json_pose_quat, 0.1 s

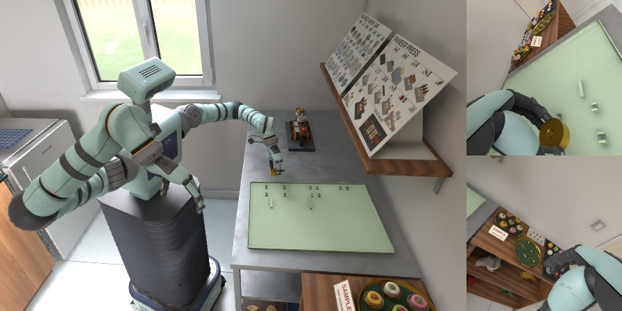R 455 -326 437, 0 0 -100, 100 0 0, 81, tips 13 -10 103, 18 89 104, 3 90 105. L 466 278 93, 0 0 -100, -83 56 0, 30, tips 12 -19 104, 20 -62 105, 6 -61 105. Base. Camera 784 -685 874, -39 72 -57, 89 45 -4
{"right": {"position": [0.455, -0.326, 0.437], "rotation": [0.001, -0.707, -0.707, 0.002], "gripper": 0.081, "thumb": [0.013, -0.010, 0.103], "index": [0.018, 0.089, 0.104], "middle": [0.003, 0.090, 0.105]}, "left": {"position": [0.466, 0.278, 0.093], "rotation": [0.000, 0.469, -0.883, 0.002], "gripper": 0.030, "thumb": [0.012, -0.019, 0.104], "index": [0.020, -0.062, 0.105], "middle": [0.006, -0.061, 0.105]}, "base": [0.000, 0.000, 0.000]}

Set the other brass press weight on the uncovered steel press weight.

{"right": {"position": [0.456, -0.326, 0.437]}, "left": {"position": [0.466, 0.330, 0.109], "rotation": [0.001, 0.498, -0.867, 0.002], "gripper": 0.015, "thumb": [0.014, -0.038, 0.099], "index": [0.019, -0.053, 0.103], "middle": [0.005, -0.052, 0.102]}}
